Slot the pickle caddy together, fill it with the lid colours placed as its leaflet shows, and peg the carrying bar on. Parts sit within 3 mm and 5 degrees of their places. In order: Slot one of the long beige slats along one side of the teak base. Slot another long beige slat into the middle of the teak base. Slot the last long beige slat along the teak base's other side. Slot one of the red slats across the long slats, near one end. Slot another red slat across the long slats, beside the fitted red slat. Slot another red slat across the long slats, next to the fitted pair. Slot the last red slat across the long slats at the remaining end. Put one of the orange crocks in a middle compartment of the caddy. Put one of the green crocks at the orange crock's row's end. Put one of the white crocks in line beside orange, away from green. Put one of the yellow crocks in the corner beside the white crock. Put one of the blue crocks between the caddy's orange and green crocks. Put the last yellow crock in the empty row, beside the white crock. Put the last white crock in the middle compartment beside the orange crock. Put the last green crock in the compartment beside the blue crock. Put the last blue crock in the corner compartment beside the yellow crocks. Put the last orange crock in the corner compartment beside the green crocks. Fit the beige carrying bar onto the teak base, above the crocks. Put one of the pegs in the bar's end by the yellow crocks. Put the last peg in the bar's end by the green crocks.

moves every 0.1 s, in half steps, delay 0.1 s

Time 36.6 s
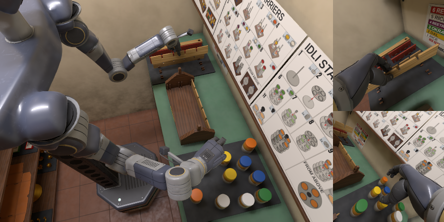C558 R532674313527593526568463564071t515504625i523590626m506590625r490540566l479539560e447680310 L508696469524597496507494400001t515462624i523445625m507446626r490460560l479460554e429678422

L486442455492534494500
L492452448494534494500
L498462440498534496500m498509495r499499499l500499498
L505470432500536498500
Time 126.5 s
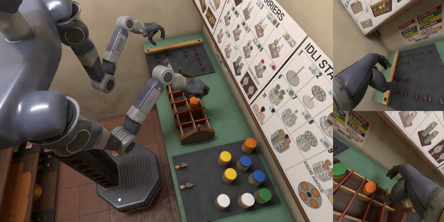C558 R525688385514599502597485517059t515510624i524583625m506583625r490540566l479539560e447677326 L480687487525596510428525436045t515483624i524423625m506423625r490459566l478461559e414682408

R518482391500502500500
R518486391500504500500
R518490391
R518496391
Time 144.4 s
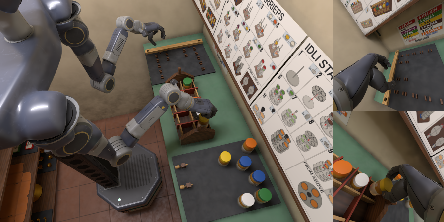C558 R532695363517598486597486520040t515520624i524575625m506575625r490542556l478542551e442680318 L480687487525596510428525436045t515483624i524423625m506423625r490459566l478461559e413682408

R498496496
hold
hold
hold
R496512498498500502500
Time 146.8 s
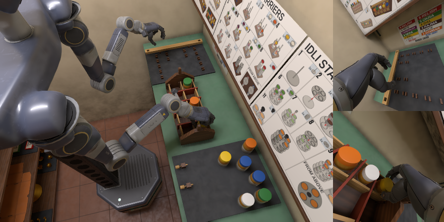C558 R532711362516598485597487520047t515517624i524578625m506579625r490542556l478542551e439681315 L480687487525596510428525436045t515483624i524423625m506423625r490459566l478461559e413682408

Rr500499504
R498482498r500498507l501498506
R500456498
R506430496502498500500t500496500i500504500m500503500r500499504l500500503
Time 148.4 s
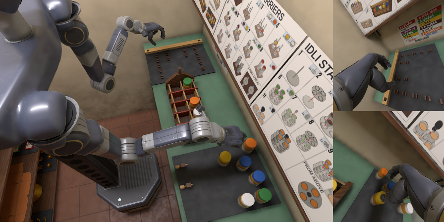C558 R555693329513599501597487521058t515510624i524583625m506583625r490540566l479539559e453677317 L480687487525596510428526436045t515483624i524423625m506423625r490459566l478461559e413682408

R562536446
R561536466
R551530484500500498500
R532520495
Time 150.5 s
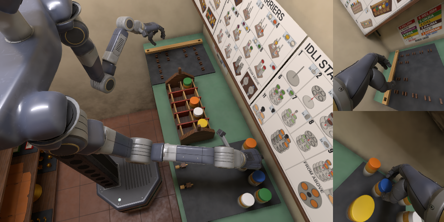C558 R574712316514599503597486520044t515517624i524576626m506576625r490540566l479539559e465673315 L480687487525596510428525436045t515483624i524423625m506423625r490459566l478461559e413682408

R500504500t501512498i499497499m500497498
Rt501512498r500500497l501500497
Rt501513498i499493499m500493499r500500497
Ri500492499r500500497l501500498
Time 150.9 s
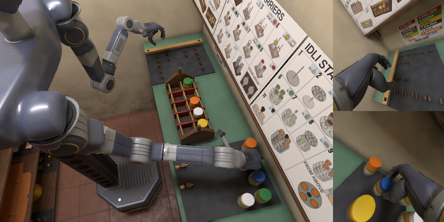C558 R574713316514599503597486520041t515520624i523576625m506576624r490540563l479539557e465673316 L480687487525596510428526436045t515483624i524423625m506423625r490459566l478461559e413682408

Rr500500497l500500498
R498496500r500500497l500500498
R498472500l500500498
R498442500r500501497l500501498
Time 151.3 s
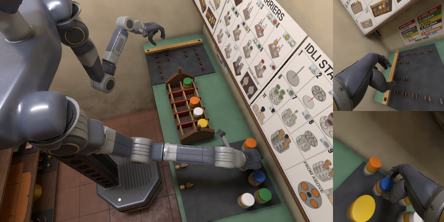C558 R574712316513599503597487520040t515520624i524575625m506575625r490540559l479539554e466673316 L480687487525596510428525436045t515483624i524423625m506423625r490459566l478461559e413682408

R490420504
R475416513
R451426528r499501499l500501499
R430440543
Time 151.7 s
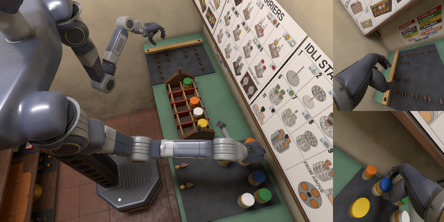C558 R570696318514599503597486520040t515520624i524575625m506575625r490541557l479541552e466672317 L480687487525596510428525436045t515483624i524423625m506423625r490459566l478461559e413682408

R422450555
R424454563r500502499l500501499
R427460571
R433464579
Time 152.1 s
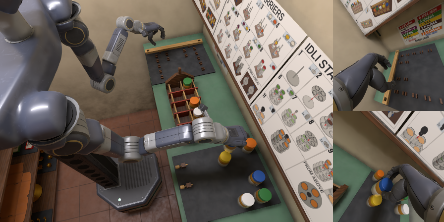C558 R554685331514599503597486520040t515520624i524575625m506575625r490542556l478542551e456676318 L480687487525596510428525436045t515483624i524423625m506423625r490459566l478461559e413682408

R441470586
R446476592
R450480596
R456486598
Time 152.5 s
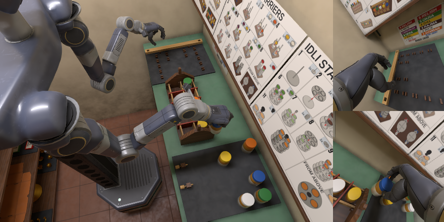C558 R542680350514599503597486520040t515520624i524575625m506575625r490543556l478542551e450678320 L480687487525596510428525436045t515483624i524423625m506423625r490459566l478461559e413682408

R460494601
R464500603
R468500603
R468500601
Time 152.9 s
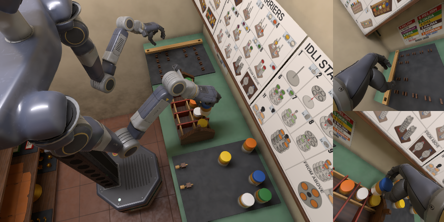C558 R533679373514599503597486520040t515520624i524575625m506575625r490543556l478542551e450677325 L480687487525596510428525436045t515483624i524423625m506423625r490459566l478461559e413682408

R466502601e502482546
R466502601
R468504601
R470512595
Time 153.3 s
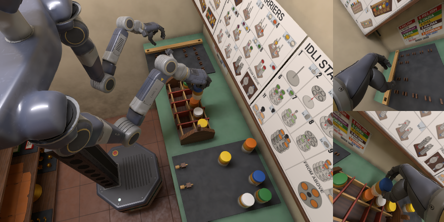C558 R527680396513599503597486520040t515520624i524575625m506575625r490543556l478542551e451673335 L480687487525596510428525436045t515483624i524423625m506423625r490459566l478461559e413682408

R475532573
R482552547
R491558524
R496550506
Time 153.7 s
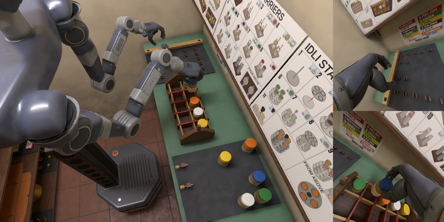C558 R522689411513599502597486520040t515520624i524575625m506575625r490543556l478542551e451670341 L480687487525596510428525436045t515483624i524423625m506423625r490459566l478461559e413682408

R498530498
hold
hold
hold
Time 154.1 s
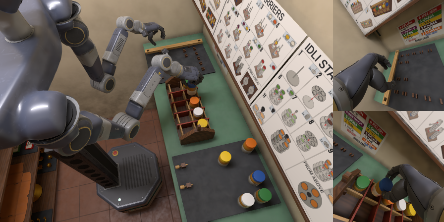C558 R522695412514599503597486520040t515520624i524575625m506575625r490543556l478542551e450671340 L480687487525596510428525436045t515483624i524423625m506423625r490459566l478461559e413682408

hold
R498496496
R498496494
hold
R498496496
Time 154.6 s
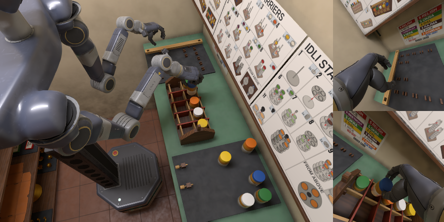C558 R522695411514599503597486520040t515520624i524575625m506575625r490543556l478542551e450671340 L480687487525596510428525436045t515483624i524423625m506423625r490459566l478461559e413682408

hold
hold
R494510498498500498500
R490522498494502498500
R492534498
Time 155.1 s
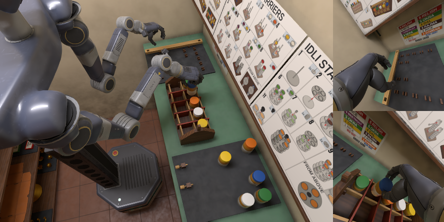C558 R522695411514599502597486520040t515520624i524575625m506575625r490543556l478542551e450671339 L480687487525596510428525436045t515483624i524423625m506423625r490459566l478461559e413682408

R498538500
R498540498
R498538496
R498530496
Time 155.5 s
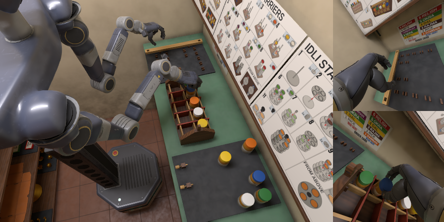C558 R521704412514599500597486520040t515520624i524575625m506575625r490543556l478542551e449672338 L480687487525596510428525436045t515483624i524423625m506423625r490459566l478461559e413682408

R498520498
R498510498
R498506498
hold
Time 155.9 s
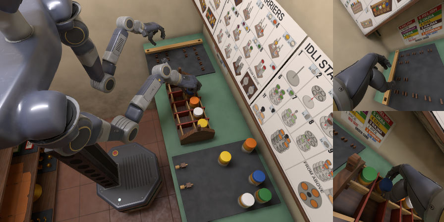C558 R521710411514599500597486520040t515520624i524575625m506575625r490543556l478542551e449672337 L480687487525596510428525436045t515483624i524423625m506423625r490459566l478461559e413682408

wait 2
Rt500507499i499497500m500497499
Rt499500500i500499500m500499500
Rt500498500i500501500m500502500
Rt500497500i500503500m500503500
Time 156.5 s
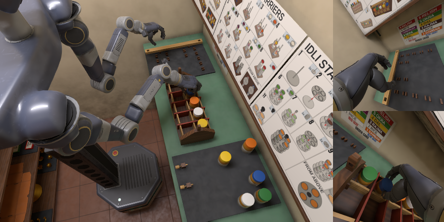C558 R521710411514599500597486520042t515518624i524576625m506575625r490543556l478542551e449672337 L480687487525596510428525436045t515483624i524423625m506423625r490459566l478461559e413682408

Rt500497500i500504500m500504500
hold
Rt500497500m500501500r500499501l500499501
Rr500499502l501497503
R500484496r500498506l501497504
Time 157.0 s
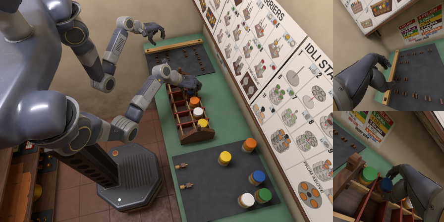C558 R521710411514599500597486520050t515515624i524580625m506579625r490543556l478542551e449672337 L480687487525596510428525436045t515483624i524423625m506423625r490459566l478461559e413682408

R500456492r500499504l501499505
R507434476t500496500i500504500m500504500l500500503
R514428454500498500500r500498503l501499503
R523440431r500498503
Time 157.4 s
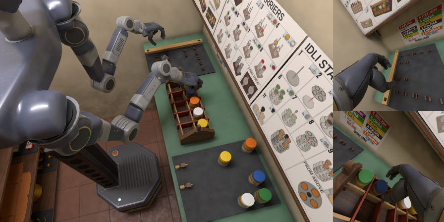C558 R522702409515599500597486520053t515513624i524581625m506580625r490541561l479539556e449672337 L480687487525596510428525436045t515483624i524423625m506423625r490459566l478461559e413682408

R529458413r500499503l500500502
R534470405502500500500
R534474403502498500500r500501501
R534474403r500501501l500500501
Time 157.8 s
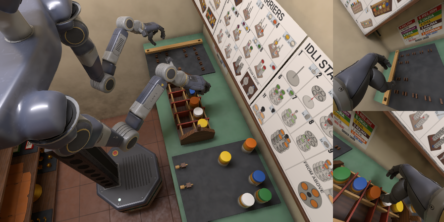C558 R528692392514599501597486521059t515510624i524583625m506583625r490539564l478539559e449675330 L480687487525596510428525436045t515483624i524423625m506423625r490459566l478461559e413682408

R534474403r500501501
R534478403
R534482403502498500500
R534490401
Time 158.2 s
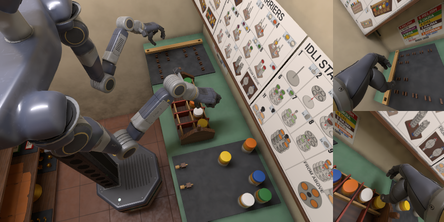C558 R536686371514599502597486522059t515510624i524584625m506583625r490540566l478539560e449677323 L480687487525596510428525436045t515483624i524423625m506423625r490459566l478461559e413682408

R534498401
R534506401
R532512401500498500500
R532518401
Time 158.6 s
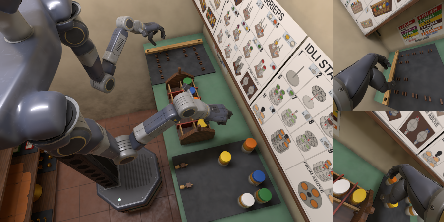C558 R544686350514599503596486522059t515510624i524584625m506583625r490540566l478539560e449678318 L480687487525596510428525436045t515483624i524423625m506423625r490459566l478461559e414682408

R532526405502500500500
R527538415
R521554429500500500500
R514558448
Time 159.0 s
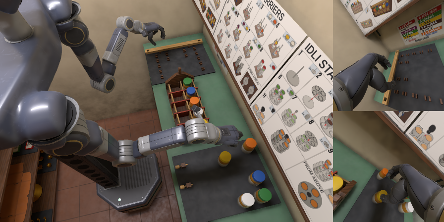C558 R551692329514599504596486523059t515510624i524584625m506583625r490540566l478539560e450679315 L480687487525596510428525436045t515483624i524423625m506423625r490459566l478461559e413682408

R507554468
R501538484
R498516496
R498502500
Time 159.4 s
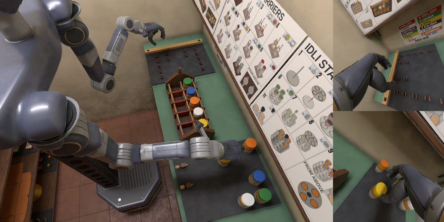C558 R553703322513599504596486523059t515510624i524584625m506583625r490540566l478539560e448679313 L480687487525596510428525436045t515483624i524423625m506423625r490459566l478461559e413682408

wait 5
R498500500
hold
hold
hold
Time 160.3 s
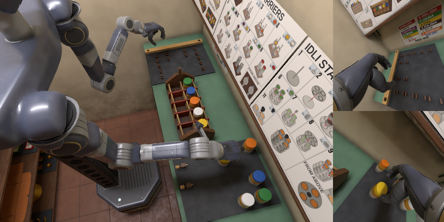C558 R553704322514599503596486523059t515510624i524584625m506583625r490540566l478539560e448680313 L480687487525596510428525436045t515483624i524423625m506423625r490459566l478461559e413682408

R498512498
R498526498t500501500i500499500
R498532498t501506500i499497500m500498500l501500499
R498528500t500504500i500496500m500497500l501500500
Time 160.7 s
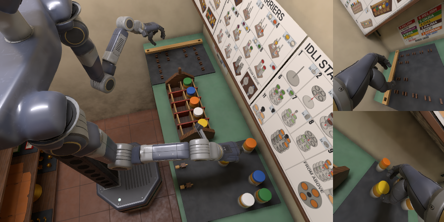C558 R553708322514599503596486523058t515510624i524583625m506583625r490540566l478539560e447680312 L480687487525596510428525436045t515483624i524423625m506423625r490459566l478461559e413682408

R496522500t500510500i500489500m500489500
R496514500t500503500i500498500m500498500
R498510498t501508499i499497500m500497499r500500498l500501498
R500506498t501512498i499497499m500497499r500500497l500500497
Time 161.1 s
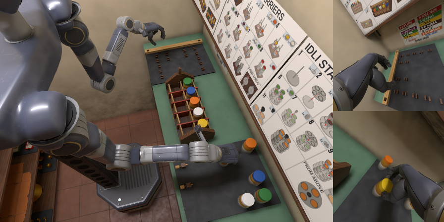C558 R553712322514599503596486523045t515517624i524576625m506577625r490540566l479539559e446680312 L480687487525596510428526436045t515483624i524423625m506423625r490459566l478461559e413682408

Rt501513498i500495499m500495499r500500497l501500497
Rt500513498i500493499m500493499r500500497l501500497
Ri500493499m500493499r500500497
Rt500513498r500500497l500500498
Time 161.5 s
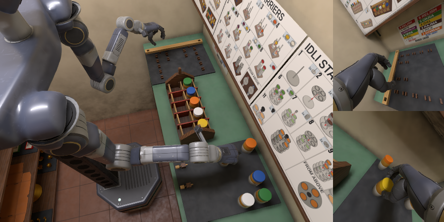C558 R553713322514599503596486523041t515520624i524575625m506576625r490540562l479539555e446680312 L480687487525596510428525436045t515483624i524423625m506423625r490459566l478461559e413682408

R498496500r500500497l500500498
R498472500l500501498
R498442500r500501498l500501498e516496513
R498416500
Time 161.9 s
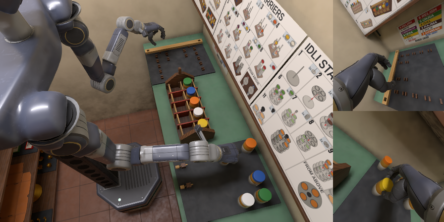C558 R553709322514599503596486523040t515520624i524575625m506576625r490540558l479540553e446680312 L480687487525596510428525436045t515483624i524423625m506423625r490459566l478461559e414682408

R492404504
R480404511t501513497r499501499l500501499
R465414523
R445438534
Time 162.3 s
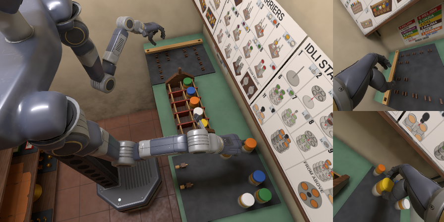C558 R550689324514599503596486523040t515520624i524575625m506576625r490542557l478541551e450679315 L480687487525596510428526436045t515483624i524423625m506423625r490459566l478461559e414682408

R428460541r500501499l500501499
R416474545500502502500
R408478547
R404482544
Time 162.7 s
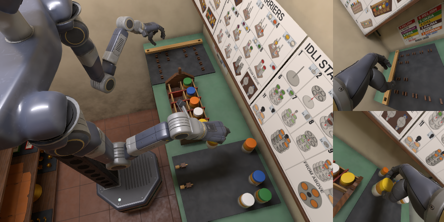C558 R535681333514599503597486522040t515520624i524575625m506576625r490542556l478542551e444680314 L480687487525596510428525436045t515483624i524423625m506423625r490459566l478461559e413682408

R406486544
R418490557
R433494571500502502500
R459498586
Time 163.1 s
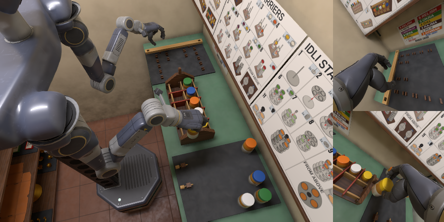C558 R516678345514599503597486522040t515520624i524575625m506576625r490542556l478542550e433682308 L480687487525596510428526436045t515483624i524423625m506423625r490459566l478461559e414682408

R482504597
R496512602500500500500
R500520596
R499538572502500500500
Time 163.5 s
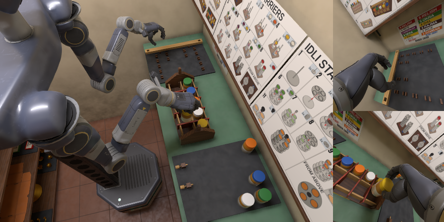C558 R513680366513599502597487521040t515520624i524575625m506576625r490542556l478542550e438681312 L480687487525596510428525436045t515483624i524423625m506423625r490459566l478461559e414682408

R496556546
R495558520
R496550504
R498530496t502513498i498493500m500493498r500501500
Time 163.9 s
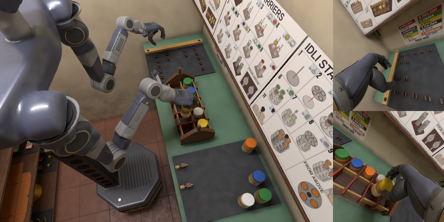C558 R512692376513599503597487521040t515520624i524575625m506576625r490542556l478542550e438681313 L480687487525596510428525436045t515483624i524423625m506423625r490459566l478461559e414682408

R498508496
hold
hold
R494510500500502498500
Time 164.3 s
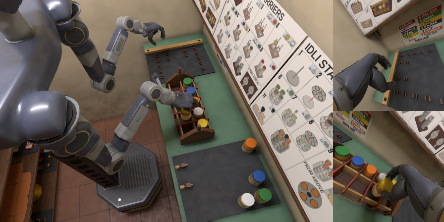C558 R512695375513599503597487521040t516520624i523575626m506575625r490543556l478542550e437681312 L480687487525596510428525436045t515483624i524423625m506423625r490459566l478461559e414682408

R492524500502502496500
R494536500
R496540498
R498540498
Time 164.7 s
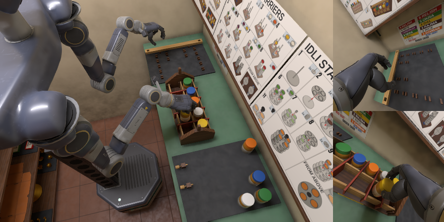C558 R512701376515599504597485520040t516520624i523575626m506575625r490543556l478542550e435682309 L480687487525596510428525436045t515483624i524423625m506423625r490459566l478461559e414682408

R498538498
R498530498t500514497
R498520498
R498512498
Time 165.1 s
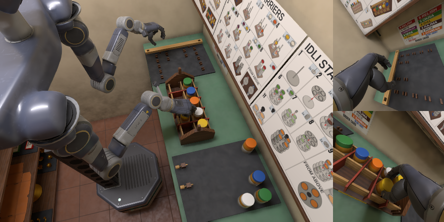C558 R512709376515599504597485520040t516520624i523575626m506575625r490543556l478542550e433682307 L480687487525596510428525436045t515483624i524423625m506423625r490459566l478461559e414682408

R498506498
hold
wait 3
R498500498t500507499i500497499m500497499
Rt500499500i500499500m500499500
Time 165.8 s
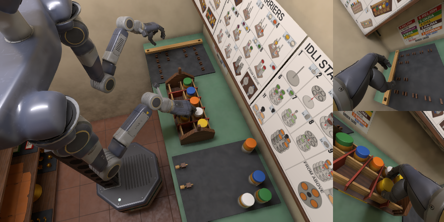C558 R512710376515599504597485520040t516520624i523575626m506575625r490543556l478542550e432682306 L480687487525596510428525436045t515483624i524423625m506423625r490459566l478461559e414682408

Rt500498500i500501500m500501500
Rt500498500i500503500m500503500
Rt500497500i500504500m500504500
R498500498t500497500i500504500m500504500
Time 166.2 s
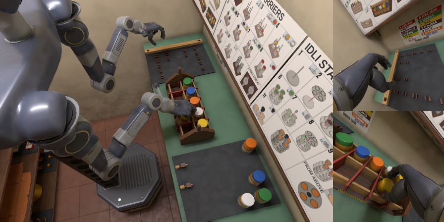C558 R512710376515599504597485520045t516518624i523577626m506577625r490543556l478542550e432682306 L480687487525596510428525436045t515483624i524423625m506423625r490459566l478461559e414682408

Rt500497500m500502500r500499501l500499501
Rm500499500r500500503l501497503
R500482496500502500500m500499500r500499504l500499504
R502452494r500499503l501498504
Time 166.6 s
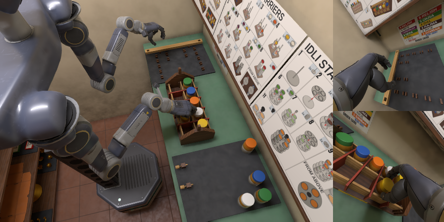C558 R512710376515599504597485520051t516514624i523580626m506580625r490543557l478541552e432682306 L480687487525596510428525436045t515483624i524423625m506423625r490459566l478461559e414682408

R509428482500510500500t500496500i500503500m500504500r500497504l501499505
R519418465500522500500r500498504
R532424451500530500500r500498503l500501503
R538440441498534502500r500500502l500500502
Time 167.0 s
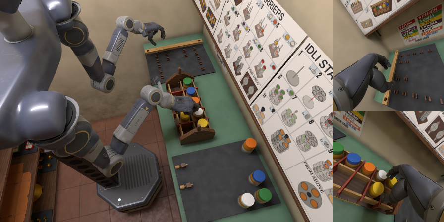C558 R514697372515599503598485511056t515512624i523583626m506583625r490540563l479539558e435682310 L480687487525596510428525436045t515483624i524423625m506423625r490459566l478461559e414682408

R543456430498536502500r500500502
R547466418500536500500
R552476410500532500500
R552486406500524500500
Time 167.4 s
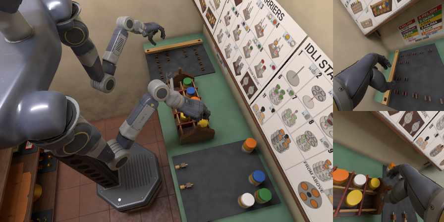C558 R524686357514599498598486485058t515510624i523583626m506584625r490540565l479539560e441680316 L480687487525596510428525436045t515483624i524423625m506423625r490459566l478461559e414682408

R550496404498518500500
R548506404498514500500
R548510402500512500500
R548512402500512498500
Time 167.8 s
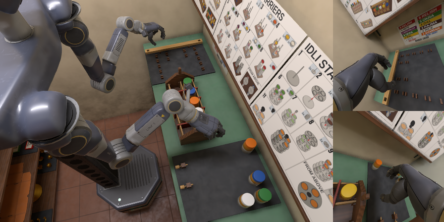C558 R535685336513599496594486470058t515510624i523583626m506584625r490540566l479539560e444680316 L480687487525596510428525436045t515483624i524423625m506423625r490459566l478461559e414682408

R548512404500512498500e516496505
R548510404500510498500
R548510404500510500500
R548512402498512500500
